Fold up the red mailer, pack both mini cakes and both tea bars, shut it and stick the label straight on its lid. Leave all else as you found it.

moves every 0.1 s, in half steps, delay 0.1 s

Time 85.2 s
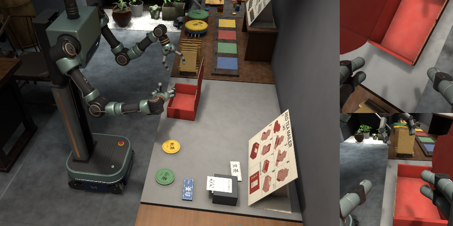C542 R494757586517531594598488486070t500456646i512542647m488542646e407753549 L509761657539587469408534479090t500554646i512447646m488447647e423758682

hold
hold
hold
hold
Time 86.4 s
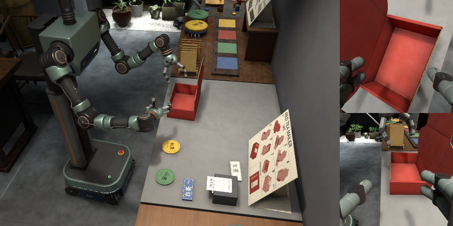C542 R486757543529531590596488473070t500456646i512542647m488542646e396753517 L511761610535587464406534491090t500554646i512447646m488447647e428758646

B511433452
B511434453
B511437455
B510445461
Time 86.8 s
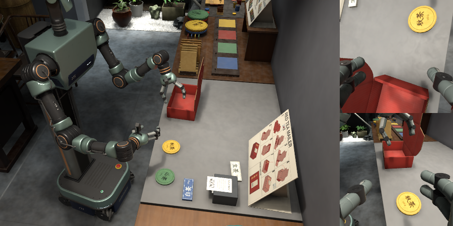C542 R472757498541531586591488461070t500456646i512542647m488542646e379753486 L505761562530587460406534504090t500554646i512447646m488447647e429758609

B508453467
B506464474
B505474481
B503487491
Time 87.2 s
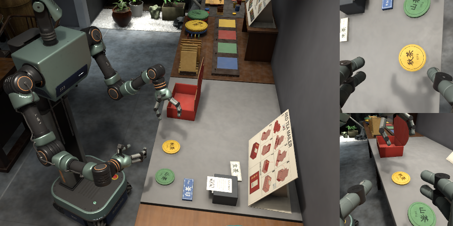C542 R460757472548531582588488453070t500456646i512542647m488542646e367753468 L498760533527587458407534512090t500554646i512447646m488447647e427758588

hold
hold
hold
hold
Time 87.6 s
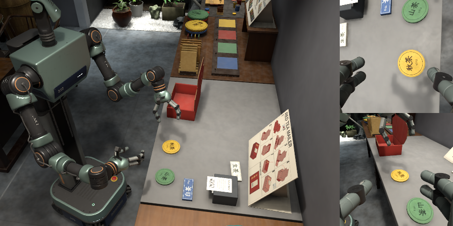C542 R461756473548531582588488453070t500456646i512542647m488542646e367753467 L499761534527587457407534511090t500554646i512447646m488447647e427758587

hold
hold
hold
hold
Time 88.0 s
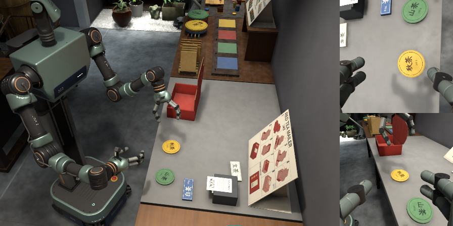C542 R460757472548531582588488453070t500456646i512542647m488542646e367753467 L499761533527587458407534512090t500554646i512447646m488447647e427758586

hold
hold
L515542489515500509500t500506500i500494500m500494500
L530588478528502518500t500514500i500486500m500486500
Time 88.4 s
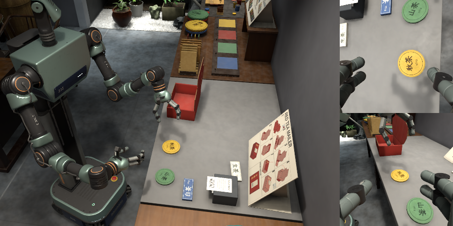C542 R460756473548531582588488453070t500456646i512542647m488542646e367753467 L500763533525588460406532512092t500555646i512446647m488446647e427757585

L530618474538506522500t500519500i500481500m500481500
L520620480541510523500i500485500m500485500
L501608488542514521500t500508499
L489596496541516519500
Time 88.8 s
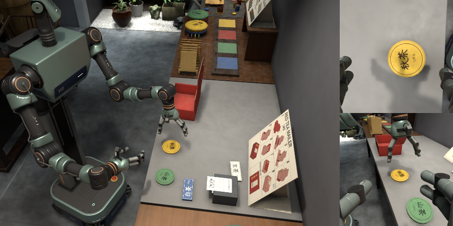C542 R461757472548531582588488453070t500456646i512542647m488542646e367753467 L504788529507599486404510525126t500574646i512427647m488427647e434750577

L486572498530514513500
L491536500516508506500
L496508502
hold
